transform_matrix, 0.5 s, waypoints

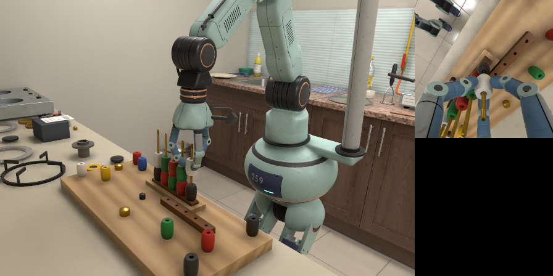R 447 71 152, -1 -1 -100, 99 13 -1, 22, tips 0 -19 146, 16 9 146, -17 10 146. Base. Camera 908 625 450, -64 -70 -31, -74 67 4
matrix: -0.134 0.991 -0.010 0.447 0.991 0.134 -0.008 0.071 -0.007 -0.010 -1.000 0.152; gripper: 0.022; thumb: 0.000 -0.019 0.146; index: 0.016 0.009 0.146; middle: -0.017 0.010 0.146
base: 0.000 0.000 0.000

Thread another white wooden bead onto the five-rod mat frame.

matrix: -0.116 0.993 -0.007 0.447 0.993 0.116 -0.007 0.071 -0.006 -0.007 -1.000 0.140; gripper: 0.007; thumb: 0.000 -0.008 0.142; index: 0.002 0.003 0.139; middle: -0.004 0.001 0.139
